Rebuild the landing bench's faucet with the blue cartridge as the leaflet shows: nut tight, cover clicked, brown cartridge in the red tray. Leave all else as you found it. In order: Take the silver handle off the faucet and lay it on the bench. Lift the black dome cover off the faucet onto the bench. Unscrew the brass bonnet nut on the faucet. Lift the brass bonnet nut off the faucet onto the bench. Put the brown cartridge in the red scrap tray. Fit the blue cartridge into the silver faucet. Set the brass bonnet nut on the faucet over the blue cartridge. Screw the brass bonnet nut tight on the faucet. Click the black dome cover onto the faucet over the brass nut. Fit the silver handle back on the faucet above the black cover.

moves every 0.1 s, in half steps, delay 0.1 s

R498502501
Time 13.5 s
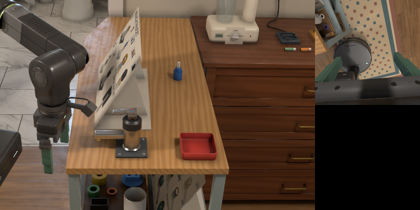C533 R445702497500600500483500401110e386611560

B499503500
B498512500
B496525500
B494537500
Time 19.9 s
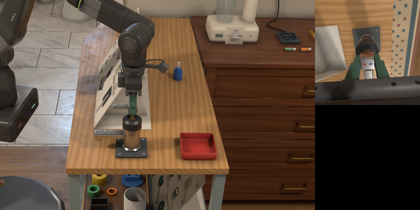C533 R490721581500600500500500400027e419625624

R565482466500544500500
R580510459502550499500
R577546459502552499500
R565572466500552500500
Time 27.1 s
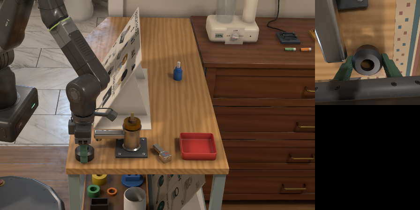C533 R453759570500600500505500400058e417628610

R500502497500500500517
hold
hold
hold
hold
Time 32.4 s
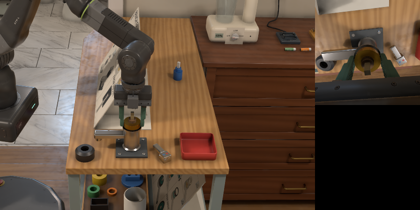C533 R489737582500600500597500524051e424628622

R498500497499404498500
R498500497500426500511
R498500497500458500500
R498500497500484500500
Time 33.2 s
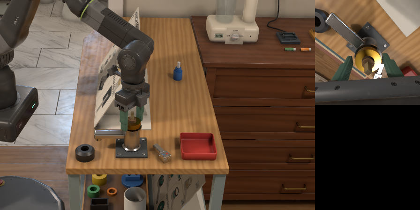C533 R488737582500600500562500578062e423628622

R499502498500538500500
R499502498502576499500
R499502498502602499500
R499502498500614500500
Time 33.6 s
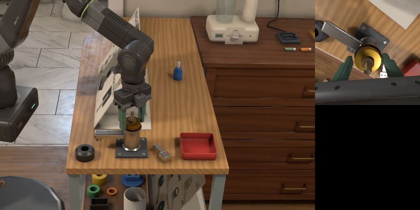C533 R489737582500600500581500558062e424628622

R499502498500618500500
R499500498500618500500
R498500497500618500500
R498502497500618500500
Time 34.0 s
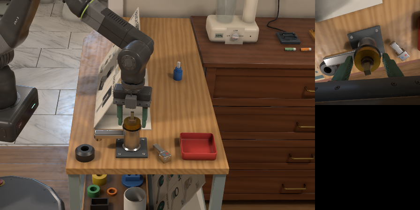C533 R489737582500600500594500467062e424628622

R499502498502618499500
R499502498502618499500
R499500498500618500500
R496500498500618500500
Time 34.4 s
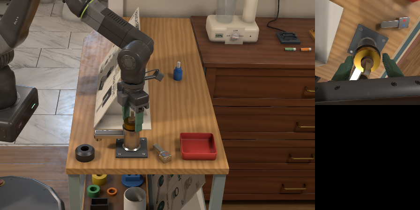C533 R489737582501600500545500411062e423628622

R499502498502618499500
R499502498502616499500
R499502498501600502500
R498500497500576500460
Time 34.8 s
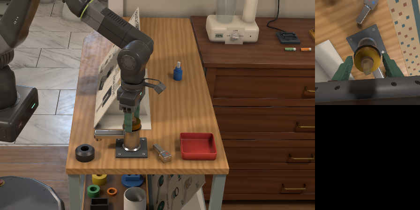C533 R489737582500600500453500412062e424628622

R498502497500542500460
R497502500502516499460
R499502498500502500460
R498502497500492500490
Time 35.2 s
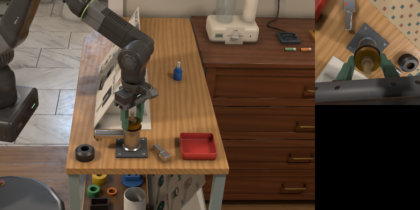C533 R489737582500600500431500428051e424628622

R498502497500460500490
R498500497500424500490
R498500497500400500500
R498500497500388500500
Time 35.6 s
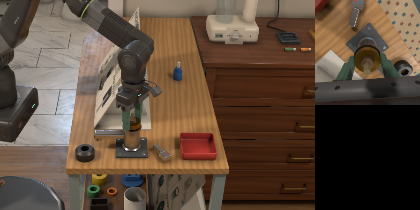C533 R489737582500600500454500411051e424628622

R498500497500382500500
R498500497500380500500
R498500497500382500500
R498500497500382500500
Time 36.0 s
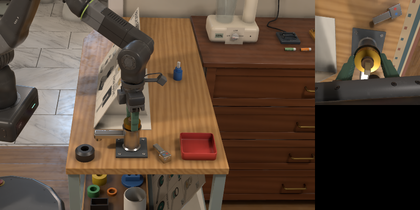C533 R489737582500600500536500407051e423628622

R498500497500382500500
R498500497500380500500
R498500497500380500500
R498500497499382498500
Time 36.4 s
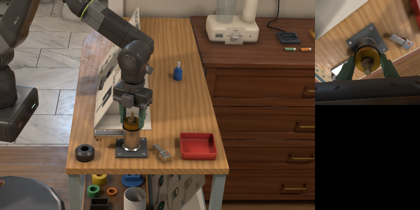C533 R489737582500600500598500478051e424628622

R498500497499382498500
R498500497499384498500
R498500497499400498500
R498500497500422500511
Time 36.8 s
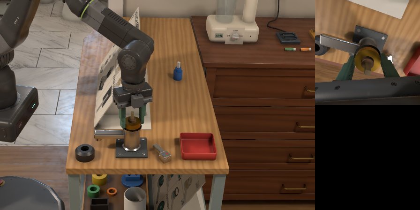C533 R489737582500600500581500559051e423628622

R498502497500456500500
hold
hold
R499500498500506500500
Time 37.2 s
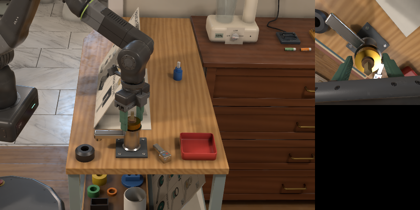C533 R488737582500600500562500578062e423628622

R499500498500538500500
R499500498500576500500
R499502498500602500500
R499502498500612500500
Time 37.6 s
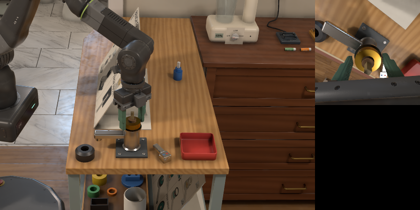C533 R488737582500600500581500558062e423628622

R499502498500616500500
R498500497502618499500
R498502497502618499500
R498502497500618500500
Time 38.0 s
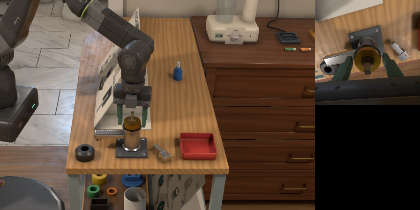C533 R488737582501600500594500467062e423628622

R499502498500618500500
R499500498500620500500
R499500498500620500500
R499502498500618500500
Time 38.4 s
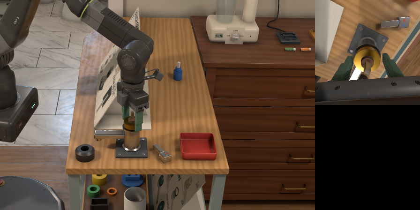C533 R488737582500600500535499406062e423628622

R499502498502618499500
R499502498502614499500
R498500497502598499500
R499502498500576500460
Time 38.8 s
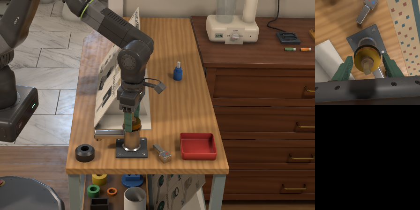C533 R489737582500600500453500412062e423628622

R499502498500544500460
R499502498500516500460
hold
hold
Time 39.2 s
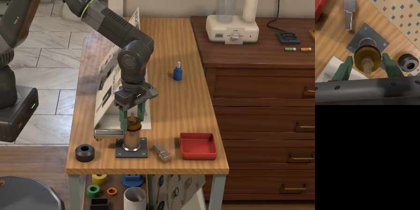C533 R489737582500600500431500428053e423628622

R498500497500500500490
R498500497500500500490
R498500497500500500490
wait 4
R498500497500460500500
R498500497500420500500
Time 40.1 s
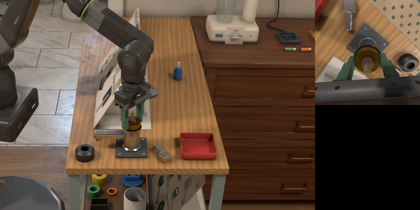C533 R489737582500600500433500426051e423628622

R498500497500396500500
R498500497500386500500
R498500497500382500500
R498500497500380500500
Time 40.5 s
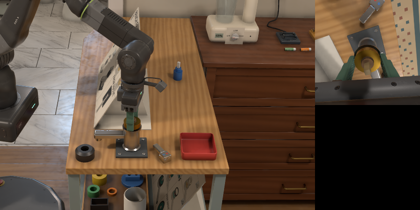C533 R489737582501600500493500400051e423628622

R498500497498380501500
R498500497498380501500
R498500497500380500500
R498500497500380500500
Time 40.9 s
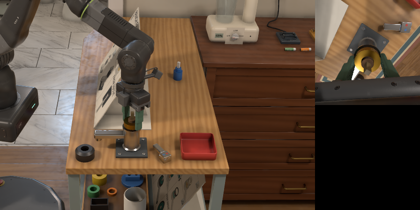C533 R489737582500600500572500430051e423628622

R498500497500380500500
R498500497499380498500
R498500497499380498500
R499500496499384498500
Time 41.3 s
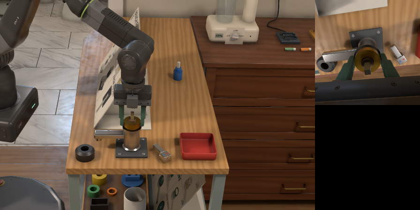C533 R489737582500600500598500521051e423628622

R499500496499400498500
R499500496499422498511
R499500496499456498500
R499500496500484500500
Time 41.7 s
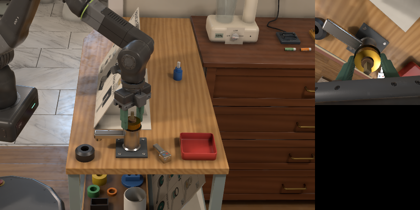C533 R488737582500600500565500576051e423628622

R499500496500496500500
hold
hold
R497502500500506500500
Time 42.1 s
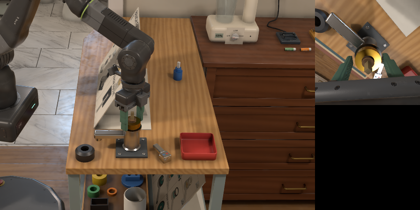C533 R489737582500600500562500578062e423628622

R497502500500538500500
R499502498500576500500
R499502498500602500500
R499502498500612500500
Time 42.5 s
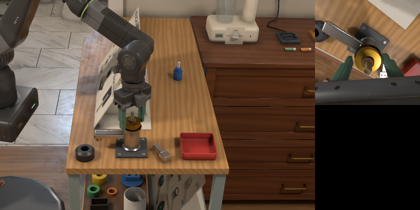C533 R489737582500600500587500550062e424628622

R499500498500616500500
R498500497500618500500
R498500497500620500500
R499502498500618500500
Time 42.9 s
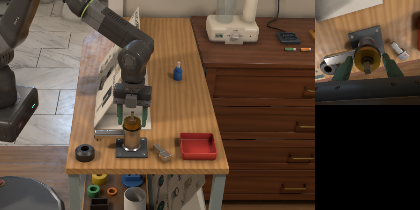C533 R488737582500600500594500467062e423628622

R499502498500618500500
R499502498500618500500
R498502497502618499500
R499502498502618499500
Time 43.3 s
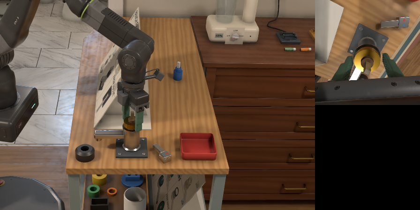C533 R489737582500600500545500411062e424628622

R499500498500618500500
R499500498500616500500
R498502497500600500500
R496502498500576500460
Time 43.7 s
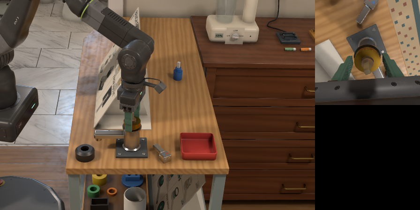C533 R489737582500600500453500412062e423628622

R499502498500544500460
R499500498502516499460
hold
R498500497500498500460
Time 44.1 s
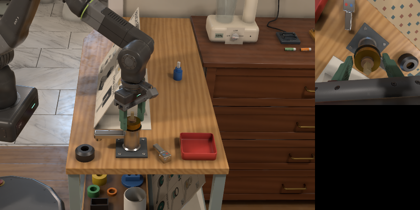C533 R489737582500600500431500428052e423628622

R498502497500498500490
R498502497500494500490
R498502497500462500490
R498500497500424500500
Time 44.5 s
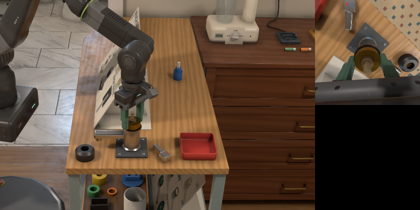C533 R489737582500600500435500424051e423628622

R498500497500398500500
R498500497500386500500
R498500497500382500500
R498500497499380498500
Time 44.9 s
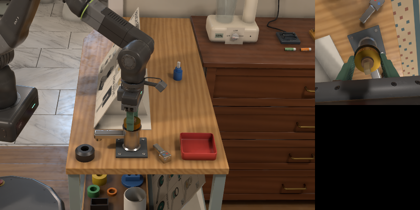C533 R489737582500600500504500400051e423628622

R498500497499380498500
R498500497497380500500
R498500497497380500500
R498500497497380500500
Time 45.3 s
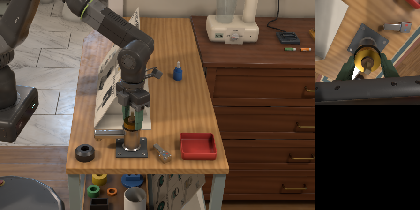C533 R489737582500600500579500439051e423628622

R498500497499382498500
R498500497499382498500
R498500497499380498500
R499500496499384498500
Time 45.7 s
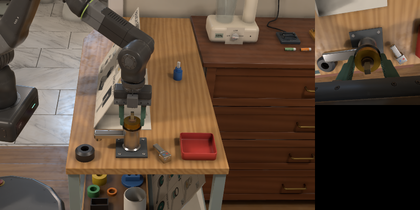C533 R489737582500600500598500521051e423628622

R499502496499400498500
R499502496499422498511
R499502496500456500500
hold
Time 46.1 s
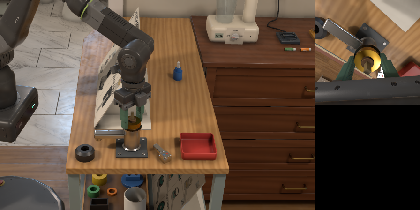C533 R488737582500600500567500574051e423628622

hold
hold
hold
R497500500499506498500
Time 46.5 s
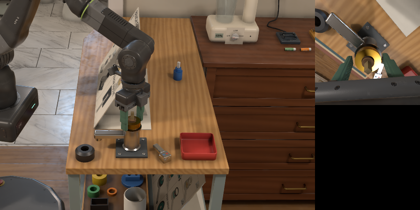C533 R489737582500600500562500578062e424628622

R497500500500538500500
R499500498502576499500
R499502498502602499500
R498502497500612500500
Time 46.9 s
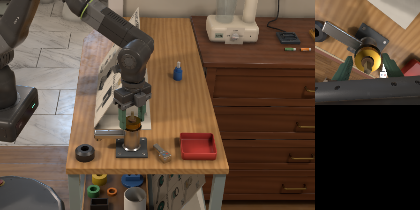C533 R489737582501600500587500550062e423628622

R499502498500616500500
R499502498500618500500
R499500498500618500500
R498500497500618500500
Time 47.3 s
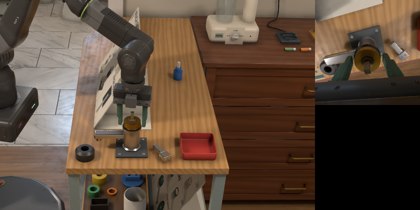C533 R489737582500600500594500467062e423628622

R498502497502618499500
R499502498502620499500
R499502498500620500500
R499500498500618500500
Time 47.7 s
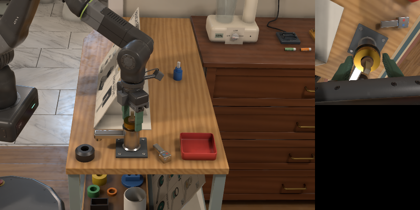C533 R489737582501600500545500411062e423628622

R499502498502618499500
R498502497502614499500
R496502498501598502500
R497500500500576500460
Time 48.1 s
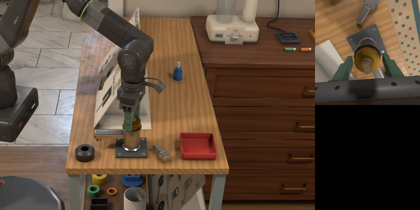C533 R489737582501600500462500408062e423628622

R499500498500544500460
R499502498502516499460
R498502497502502499460
R498502497500500500490
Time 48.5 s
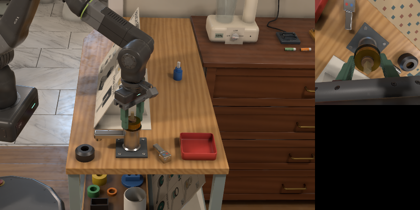C533 R489736582500600500431500428051e423628622

R498502497500500500490
R498502497500498500490
hold
R498502497500500500500
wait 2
R498502497500462500500
